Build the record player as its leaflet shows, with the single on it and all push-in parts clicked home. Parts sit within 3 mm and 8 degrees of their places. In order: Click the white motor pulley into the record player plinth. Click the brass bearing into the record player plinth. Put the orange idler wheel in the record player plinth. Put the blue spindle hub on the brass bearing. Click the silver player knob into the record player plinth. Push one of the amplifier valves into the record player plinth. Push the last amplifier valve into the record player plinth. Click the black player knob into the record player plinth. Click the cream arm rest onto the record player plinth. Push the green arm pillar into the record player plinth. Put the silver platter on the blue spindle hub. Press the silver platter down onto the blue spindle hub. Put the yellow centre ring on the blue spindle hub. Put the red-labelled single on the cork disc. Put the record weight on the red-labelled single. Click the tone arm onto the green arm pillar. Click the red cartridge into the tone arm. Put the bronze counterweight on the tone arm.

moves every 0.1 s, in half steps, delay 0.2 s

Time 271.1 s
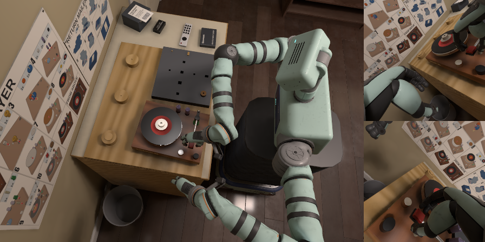C567 R521743327499600500403499522031t512517604i520561605m506561606e552690396 L513733285506599512588500452038t512486604i518436605m503435605e594685231

hold
Ri500495500m500494500
Rt500504500i500495500m500494500
Rt500504500i500495500m500494500
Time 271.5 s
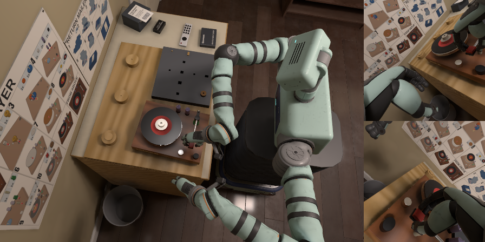C567 R521743327499600500403499522023t513521604i520557605m506556606e552690396 L513733285506599512588500452038t512486604i518436605m503435605e594685231

Rt500504500i500495500m500499499
Rt500504500i501500500
Rt500501500i500499500m500498499
Rt500503499i500497499m500495499
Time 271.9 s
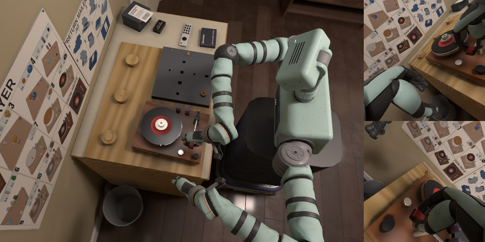C567 R521743327499600500403499522016t513525605i520553606m506554606e552690396 L513733285506599512588500452038t512486604i518436605m503435605e594685231

Ri499495499
R503494500
R503492500
R506492501i500497499
R506492501
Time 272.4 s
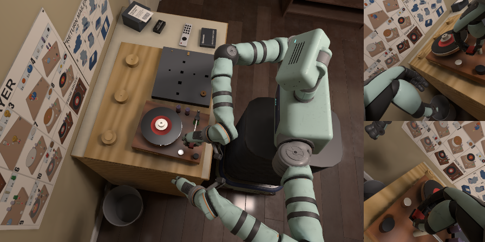C567 R521743327499600500403499523015t513525604i520553606m506553606e552690396 L513733285506599512588500452038t512486604i518436605m503435605e594685231

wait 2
Ri499498499m499497499
Rt500501500i500499500m500499500
Rt500499500i500501500m500501500
Rt500498500i500501500m500501500
Rt500497500i500502500m500502499
R501496502t500497500i500502500m500502499
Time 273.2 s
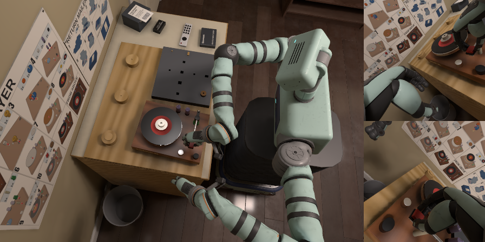C567 R521743327499600500403499522016t513525604i520554606m506554607e552689396 L513733285506599512588500452038t512486604i518436605m503435605e594685231

Rt500494500i500506500m500507499
Rt500493500i500507499m500508499
Rm500506499
Rm500502500
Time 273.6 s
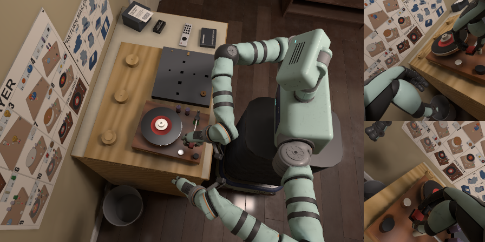C567 R521743327499600500403499522023t513522604i520558606m506557606e552689396 L514733285506599512588500452038t512486604i518436605m503435605e594685231

Ri500501500
hold
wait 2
R504494502
R504480502
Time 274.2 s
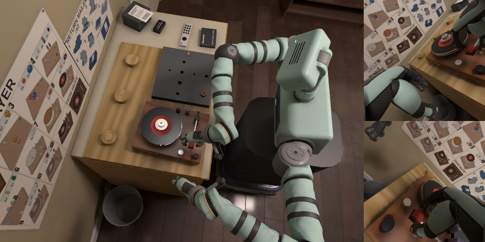C567 R521743327499600500403499522034t513516604i520563605m506563605e552689396 L513733285506599512588500452038t512486604i518436605m503435605e594685231

R504468505500498500500
R507468517500492500500
R510476530500484500500
R513486545500474500500
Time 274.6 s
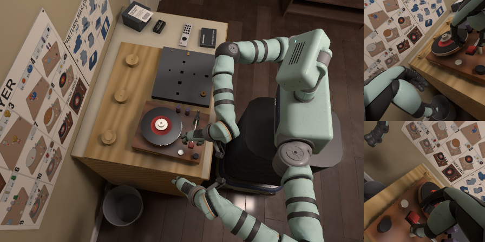C567 R522738328499600500402499521034t513516604i520563605m506563605e552687397 L513733285506599512588500452038t512486604i518436605m503435605e594685231

R515494558500468500500
R519498566500466500500e486534589
R521498566502464499500
R519496566502462499500
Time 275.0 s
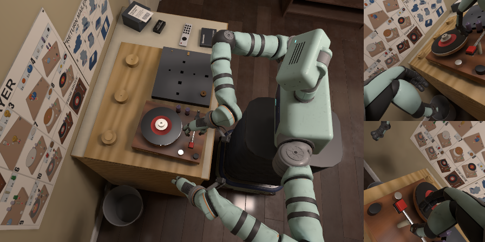C567 R524736338498600500400498500034t513516604i520563605m506563605e550687411 L513733285506599512588500452038t512486604i518436605m503435605e594685231

R519496566500462500500
R520498567500462500500
R520498567502462499500
R520498567500462497500
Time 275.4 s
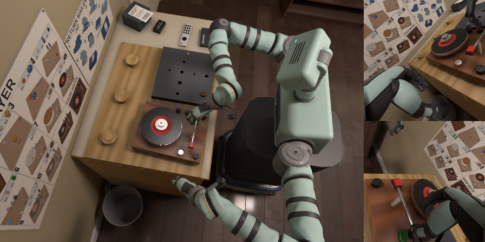C567 R528736353498600499404498472034t513516604i520563605m506563605e549695432 L513733285506599512588500452038t512486604i518436605m503435605e594684231

R519498566500464497500
R519498566502464499500
R519498566500462500500e545540571
R520498567500462500500e550540568
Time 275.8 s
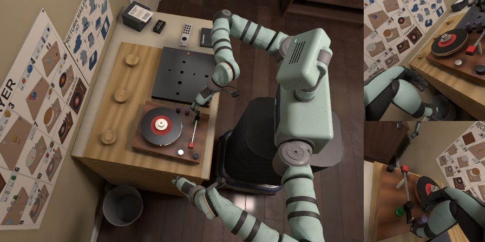C567 R532736367499600499416499446034t513516604i520563605m506563605e556703452 L513733285506599512588500452038t512486604i518436605m503435605e594684231

R520498567502462499500
R520498567502462499500
R519498566500462500500
R517502560500466500500
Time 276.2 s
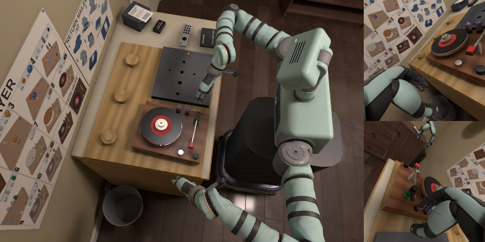C567 R535736382499600499435499424034t513516604i520563605m506563605e566711468 L513733285506599512588500452038t512486604i518436605m503435605e594684231

R514510549502472499500
R512536536502480499500
R507556522500486497500
R504554512
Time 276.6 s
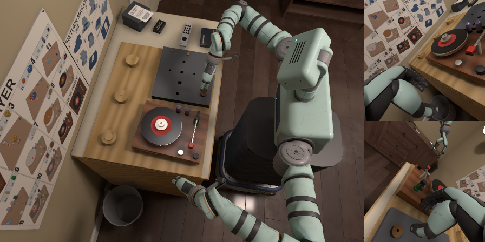C567 R538739394499600499455498411034t513516604i520563605m506563605e578714478 L514733285506599512588500452038t512486604i518436605m503435605e594684231

R502542503
R503522500
hold
hold
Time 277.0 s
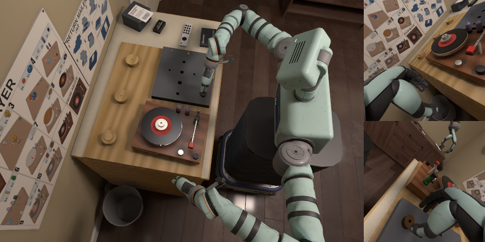C567 R539750396500600499459499409034t513516604i520563605m506563605e582722480 L513733285506599512588500452038t512486604i518436605m503435605e594684231

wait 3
R502498499
hold
hold
R500498500
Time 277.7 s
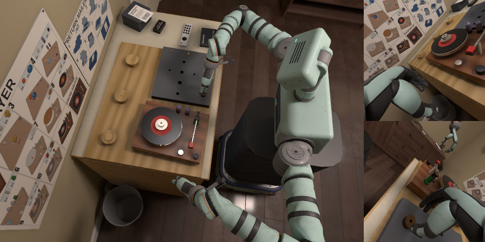C567 R539750396500600499459499409034t513516604i520563605m506563605e582722480 L513733285506599512588500452038t512486604i518436605m503435605e594684231

R498510501
R497522500501500502500
R497528500
R501530502e504530495
R503528500
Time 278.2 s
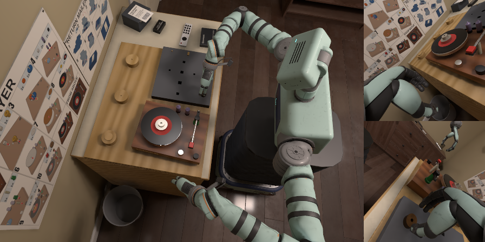C567 R538753396500600499459499409034t513516604i520563605m506563605e582724480 L513733285506599512588500452038t512486604i518436605m503435605e594684231

R503522500
R501510502
R501502502
R503498500
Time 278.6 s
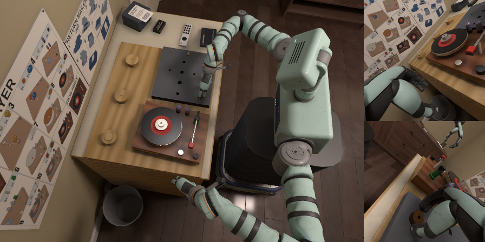C567 R538759396500600500459499409034t513516604i520563605m506563605e583729479 L513733285506599512588500452038t512486604i518436605m503435605e594685231

hold
Rt500503500i500498500m499497500
Rt500505500i500496500m499495500
Ri500496500m500495500
Rt500504500i500496500m500495500
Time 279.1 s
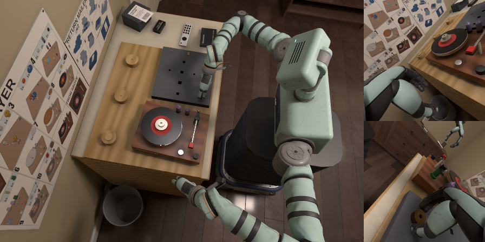C567 R538760396499600500459499409033t513516604i520563605m506562605e583730479 L513733285506599512588500452038t512486604i518436605m503435605e594685231

Rt500504500i500496500m500495500
Rt500504500i500496500m500494500
Rt500499500i500496500m500500499
Ri500495500
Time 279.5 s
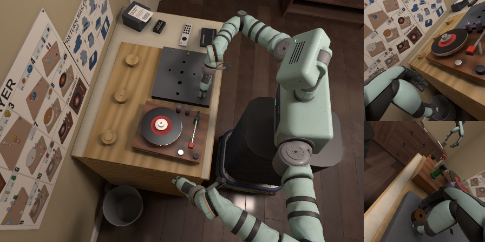C567 R538760396499600500459499409023t513521605i520558605m505557606e583730479 L513733285506599512588500452038t512486604i518436605m503435605e594685231

Rt500503499i499500500m500497499
Rt501508498i499499499m500495499
R503494500
R501478502t500507499
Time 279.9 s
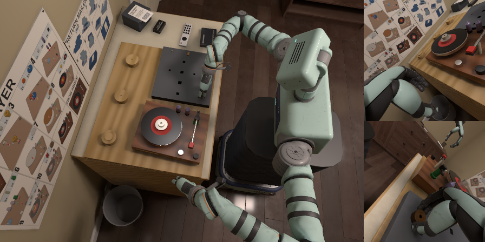C567 R538760396499600500459499409023t513520605i520555606m505556605e583730479 L513733285506599512588500452038t512486604i518436605m503435605e594685231

R501456502
R503430500
R502412499
R500414493500506500500t500507499i500498500m500495499
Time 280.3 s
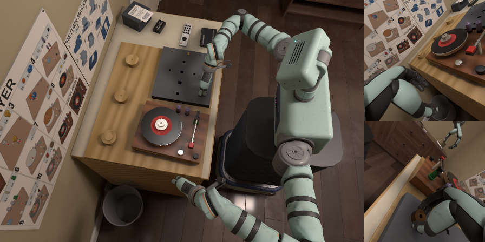C567 R538755396499600500459499409021t513521604i520555605m505555605e582727480 L513733285506599512588500452038t512486604i518436605m503435605e594685231

R498428484500514500500t500508499
R495454476500524500500t500508498m500495498
R493482470500530500500
R492494466500534500500
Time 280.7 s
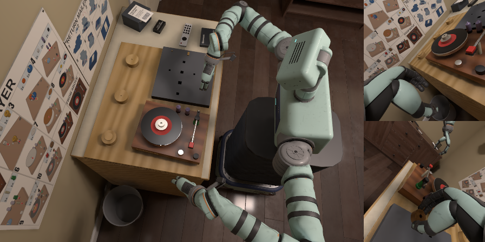C567 R537738394499600500454500411021t513522605i520556605m506555606e578714479 L514733285506599512588500452038t512486604i518436605m503435605e594685231

R494496465498536501500
R493496463498538501500
R493498463498538501500e462488461
R493498463498538501500
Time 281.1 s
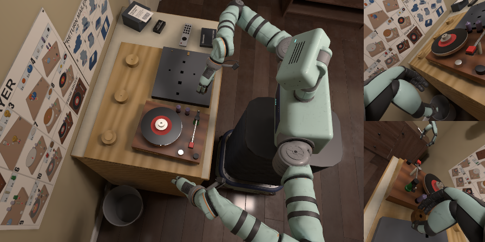C567 R535736387499600500433500426021t513522604i520556605m506555606e571709473 L513733285506599512588500452038t512486604i518436605m503435605e594685231

R493496463498538501500
R491496464500536500500
R491496464500536500500
R493496463498538501500
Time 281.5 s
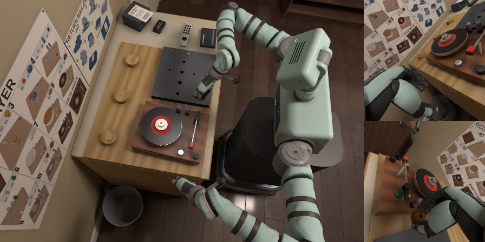C567 R533736378499600500415499448021t513522604i520556605m506555606e563704464 L513733285506599512588500452038t512486604i518436605m503435605e594684231

R494496465498538501500
R495496469498534501500
R495498474498528501500
R499510481500520500500
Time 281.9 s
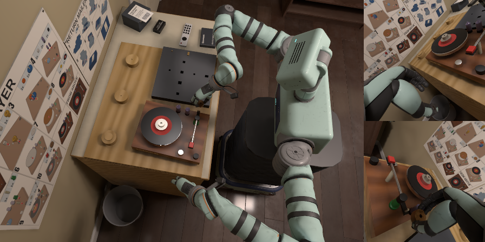C567 R531736370499600500403499474021t513522604i520556605m506555606e556696451 L513733285506599512588500452038t512486604i518436605m503435605e594684231

R500520490500510500500
R500514497498504501500
hold
Rt499507499m499494498
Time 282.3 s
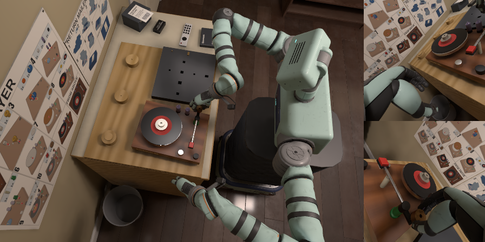C567 R530739365499600500401499489021t513522604i520556605m506555606e553693443 L513733285506599512588500452038t512486604i518436605m503435605e594684231

hold
hold
hold
R501504502
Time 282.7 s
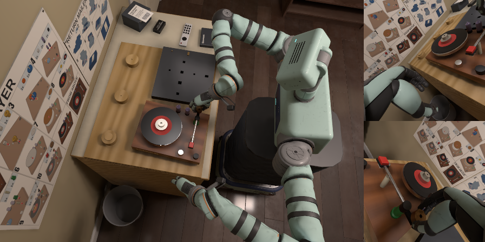C567 R530740365499600500401499490021t513522605i520555605m505555605e553693443 L513733285506599512588500452038t512486604i518436605m503435605e594684231

R501510502
R501514502
R504516502
R504510502
